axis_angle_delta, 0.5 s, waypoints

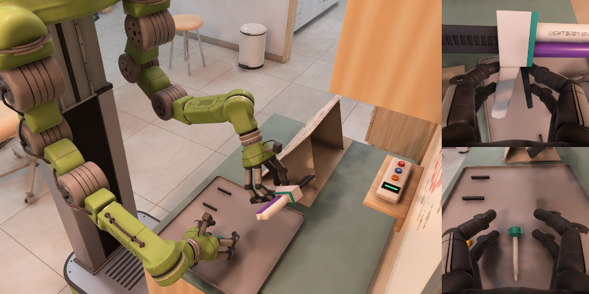R 498 -47 795, -1 85 -53, 100 1 0, 54, tips 19 -35 147, 18 35 146, -18 35 147, -18 -35 146. L 575 90 883, 57 -19 -80, -22 -97 8, 34, tips 18 22 145, 18 -27 147, -18 -36 147, -18 30 145. Base. Camera 850 -582 1597, -43 66 -61, 83 55 0

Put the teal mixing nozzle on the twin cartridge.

right position: 0.0 0.4 -0.2; rotation: 0.30 -0.64 -0.71 0.2; gripper: 4.6; thumb: 0.0 0.5 0.0; index: 0.0 -0.5 0.0; middle: 0.0 -0.5 0.0; ring: 0.0 0.5 0.0
left position: 0.0 0.0 0.1; rotation: -0.72 -0.69 -0.03 0.2; gripper: 1.9; thumb: 0.0 -2.6 -1.2; index: -0.1 4.2 -2.1; middle: -0.1 4.5 -1.9; ring: -0.1 -3.8 -1.6
base: 0.0 0.0 0.0
